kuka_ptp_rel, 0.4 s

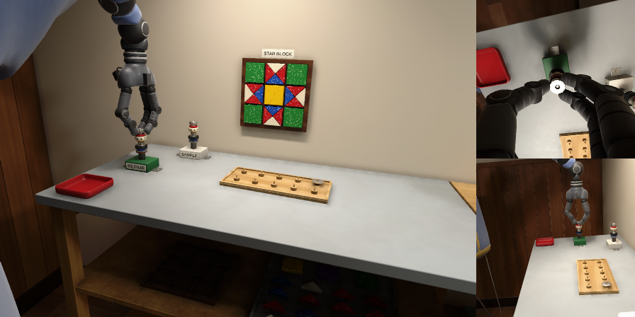R joints 136 -16 -122 92 -41 42 -163, 619 332 126, -1 -1 -100, 99 13 -1, 14, tips 0 -19 176, 15 18 177, -15 16 177. Torso joints 464. Camera 105 -457 331, 74 60 -31, 64 -77 3

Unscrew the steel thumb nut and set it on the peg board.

PTP_REL {A1 -3.11, A2 1.33, A3 3.53, A4 -0.92, A5 -6.37, A6 -1.77, A7 20.66}
GRIP(20.7)
SET_thumb({thumb_x 0.0, thumb_y -2.8, thumb_z 0.3})
SET_index({index_x 0.0, index_y 2.3, index_z 0.2})
SET_middle({middle_x 0.0, middle_y 3.5, middle_z 0.3})
